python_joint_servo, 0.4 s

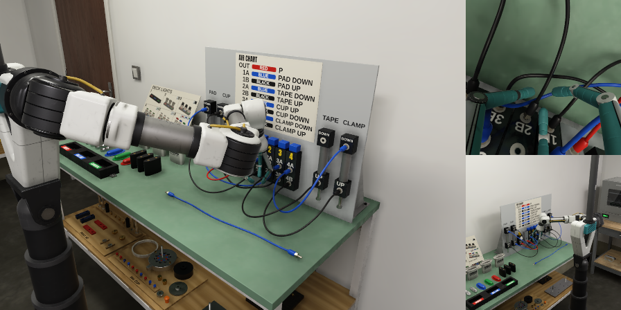R joints 68 40 -77 91 65 -76 -40, 695 -197 83, 24 9 -97, -1 100 9, 31, tips 0 -22 200, 19 11 199, -19 11 200. Torso joints 494. Base. Camera -223 -933 668, 67 63 -38, 69 -72 1
arm.servo_j([1.186, 0.694, -1.335, 1.585, 1.142, -1.328, -0.694])
arm.gripper.move(0.031)
arm.move_thumb(0.000, -0.022, 0.200)
arm.move_index(0.019, 0.011, 0.199)
arm.move_middle(-0.019, 0.011, 0.200)
torso.move(0.494)
base.move(0.000, 0.000, 0.000)

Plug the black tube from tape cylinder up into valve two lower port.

arm.servo_j([1.189, 0.693, -1.335, 1.578, 1.151, -1.332, -0.712])
arm.gripper.move(0.017)
arm.move_thumb(0.000, -0.012, 0.200)
arm.move_index(0.013, 0.008, 0.200)
arm.move_middle(-0.013, 0.007, 0.200)
